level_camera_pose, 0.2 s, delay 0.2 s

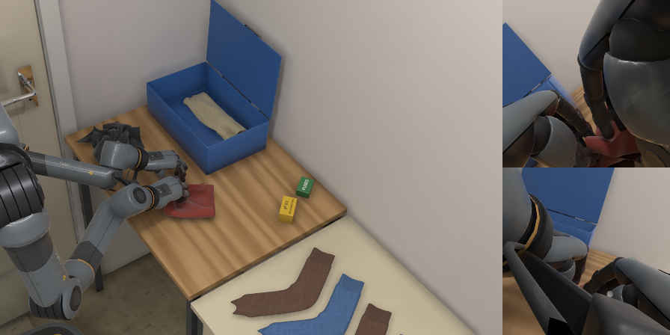R -136 1407 1298, 1 88 47, 83 -27 49, 29, tips 17 23 123, 26 70 125, 6 69 125, -14 67 121. L -118 1420 1364, 31 94 13, -85 34 -40, 4, tips 17 -37 124, 24 -57 124, 6 -57 124, -13 -57 121. Base. Camera 2242, 5 70 71, 100 -7 0
R466852575501588547583473549029t500500500i500500500m500500500r500500500 L470855591531594513415534460004t500500500i500500500m500500500r500500500 B500500500

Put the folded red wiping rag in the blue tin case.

R465852574501588547583474549030i500501500m500502500r499504500 L470856591531594513415534460008t501504501
